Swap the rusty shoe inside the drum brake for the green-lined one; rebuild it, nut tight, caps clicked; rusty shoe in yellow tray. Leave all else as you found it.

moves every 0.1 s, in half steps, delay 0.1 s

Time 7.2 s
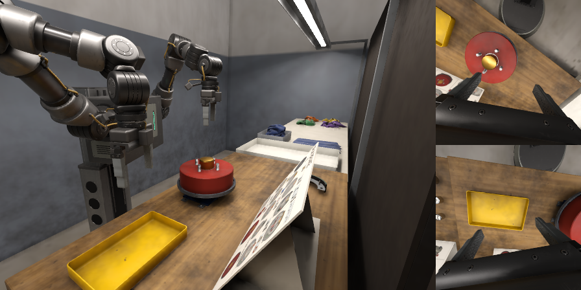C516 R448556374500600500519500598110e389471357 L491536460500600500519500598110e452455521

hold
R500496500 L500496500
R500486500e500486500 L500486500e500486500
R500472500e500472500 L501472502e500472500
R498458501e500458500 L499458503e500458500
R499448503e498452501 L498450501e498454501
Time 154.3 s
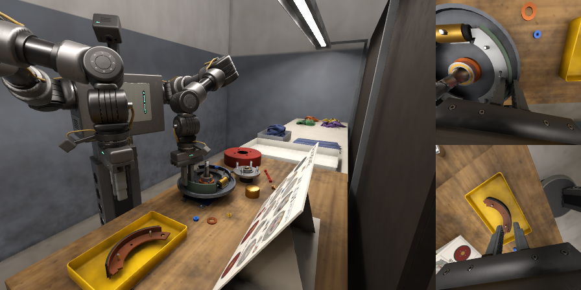C516 R440566365500600500433500574022e382477359 L472587426500600500427500432022e504485468

hold
L500486500
L500464500
L501436502
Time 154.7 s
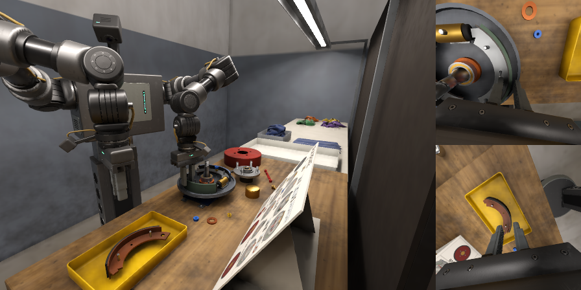C516 R440566365500600500433500574022e382477359 L473586426500600500427500432022e504483469

L502410503e492434524
L511406521500494500500e501428542
L525422550500484500500
L540458581500474500503
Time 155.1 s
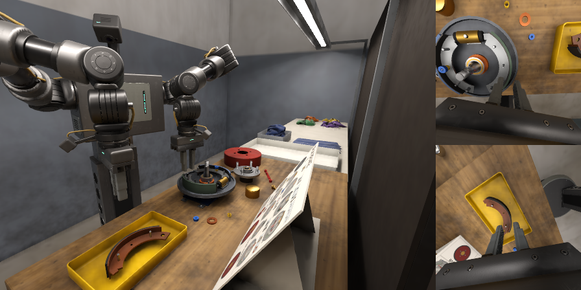C516 R440566364500600500433500574022e382477359 L474569429500600500429500430022e505470477

L553494597500470500500
L556520602500468500500
L555528605503466501500e554516591
L554528603503466501500e549516595
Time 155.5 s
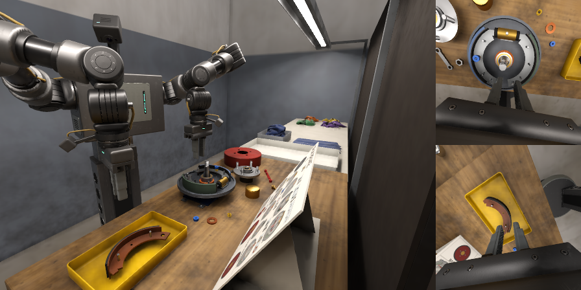C516 R440566365500600500433500574022e382477359 L484568448500600499445499416025e517472496

L554526603502468499500e545522599
L553528604500468500500e540526607
L554528606500468500500
L554526603500468500500
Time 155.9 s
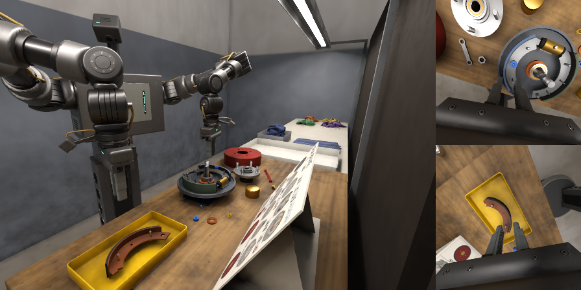C516 R440566365500600500433500574022e382477359 L495574468500600500466500406025e525476517

L554526603502468499500
L552534600502468499500
L548546593502470499500
L538562573500476500500
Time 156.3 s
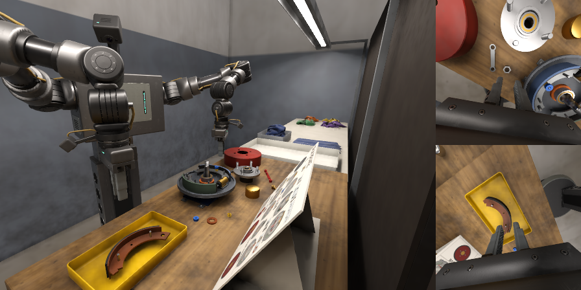C516 R440566365500600500433500574022e382477359 L508582491500600500490500400025e529486541

L526578548500486500500e507570548
L512578523502494499500e510570515
L504564507e509560499
L500540500e506536498
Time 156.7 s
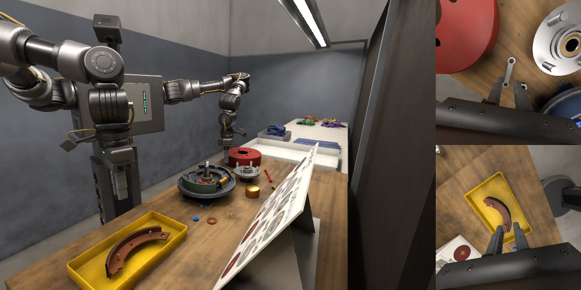C516 R440566365500600500433500574022e382477359 L511595498500600501497501400025e531499547

Le503516501
hold
L500500500
hold
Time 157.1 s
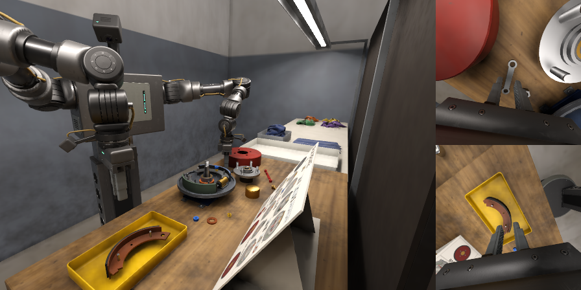C516 R440566365500600500433500574022e382477359 L511599498500600500497500400025e531501547

L499502498
L499514498
L499526498498498501500
L499532498
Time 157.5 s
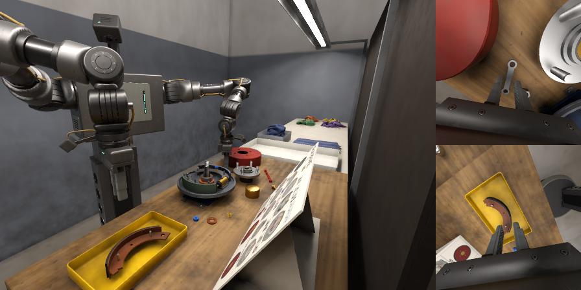C516 R440566365500600500433500574022e382477359 L511600497500600501497501400025e531503546

L499528498
L500516500
L500506500
hold
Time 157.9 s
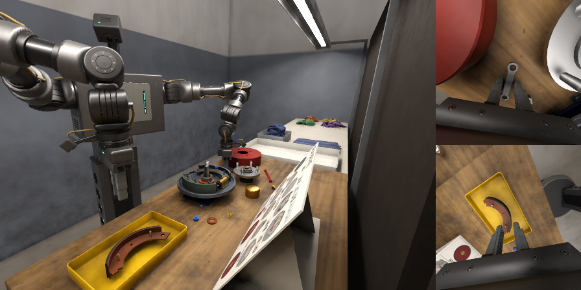C516 R440566365500600500433500574022e382477359 L511605497500600500498500400025e531505546

L498500501500500500475
hold
hold
hold
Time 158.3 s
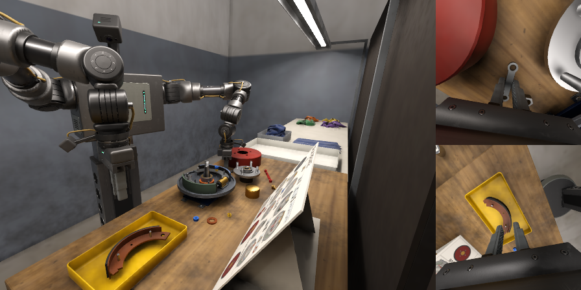C516 R440566365500600500433500574022e382477359 L511605497500600500498500400013e531505546

hold
hold
L500478500
L499456498
L497436495499498498500
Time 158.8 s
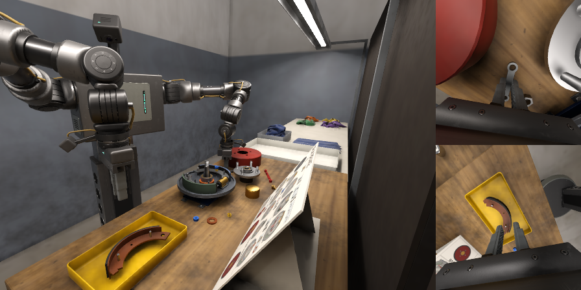C516 R440566365500600500433500574022e382477359 L511601497500600500498500400013e531503547

L491428489500494500500
L479428471502482499500
L461436451503468501500e502446432
L447450432501456502500e500448407
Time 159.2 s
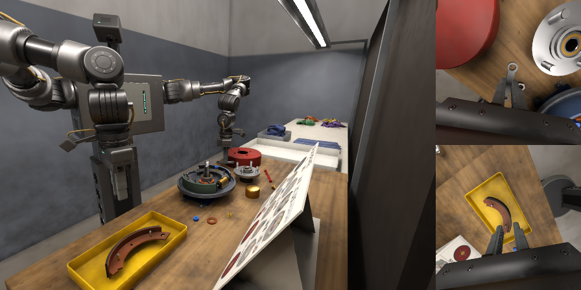C516 R440566365500600500433500574022e382477359 L507587492500600500510500401013e531494541

L439462420501450502500
L434470416500446500500
L433470415500444500500
L431470416498444501500
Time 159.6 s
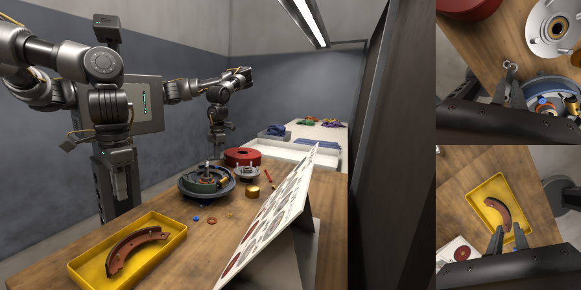C516 R440566365500600500433500574022e382477359 L494580476500600500545500411013e529486518

L433470415498444501500e467466390
L434470416500444500500e460466393
L435474418500444500500e454468399
L445494429498452501500
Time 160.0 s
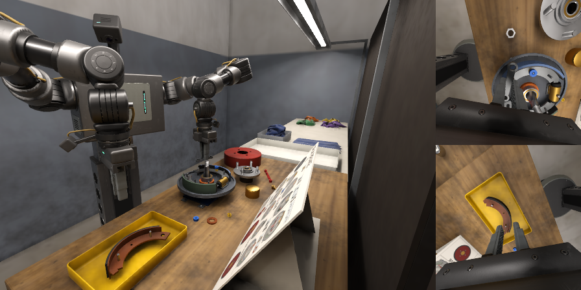C516 R440566365500600500433500574022e382477359 L482575461501600500572500431013e520479496

L457516444498464501500
L476532470498478501500
L491536489
L500524500
